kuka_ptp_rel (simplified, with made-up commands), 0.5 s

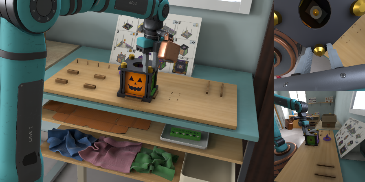R joints 14 3 101 -1 76 110, 664 -156 157, 0 -1 -100, 82 -57 1, 34. Camera -422 -457 607, 86 27 -44, 33 -94 7

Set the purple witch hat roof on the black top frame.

PTP_REL {A1 -0.66, A2 0.13, A3 -2.17, A4 -0.10, A5 1.62, A6 -0.36}
GRIP(33.7)
